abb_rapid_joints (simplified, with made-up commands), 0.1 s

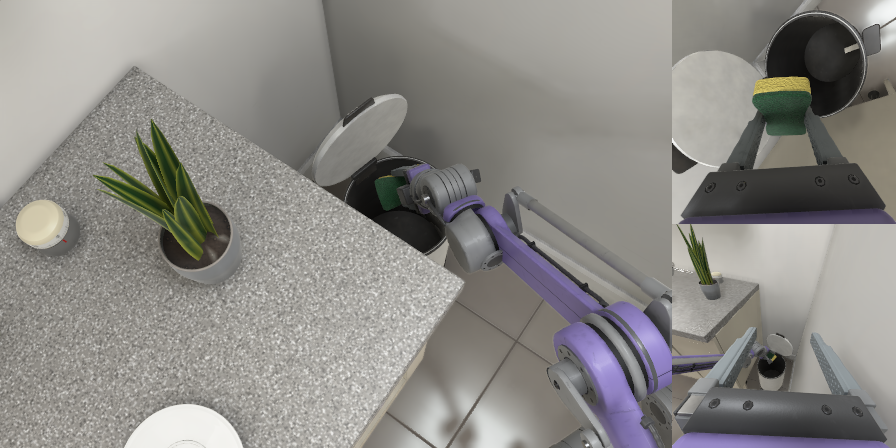R joints 17 -22 81 77 52 91, 446 -127 1100, 76 55 -34, 59 -81 0, 80. L joints -4 66 121 -7 49 90, 707 148 504, 49 6 -87, -87 12 -49, 52. Torso joints 157. Camera 273 413 1665, 35 -10 -93, -47 -88 -9
T_ROB_R: MoveAbsJ [16.7,-22.0,80.6,76.6,51.6,91.5], v10, fine, tool0;
T_ROB_R: g_MoveTo 80.0;
T_ROB_L: MoveAbsJ [-3.6,66.2,121.5,-7.3,49.4,90.5], v10, fine, tool0;
T_ROB_L: g_MoveTo 51.7;
Set_torso [157.5];

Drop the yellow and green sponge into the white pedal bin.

T_ROB_L: MoveAbsJ [-3.1,73.9,123.4,-4.6,47.1,90.5], v400, fine, tool0;
T_ROB_L: g_MoveTo 50.4;
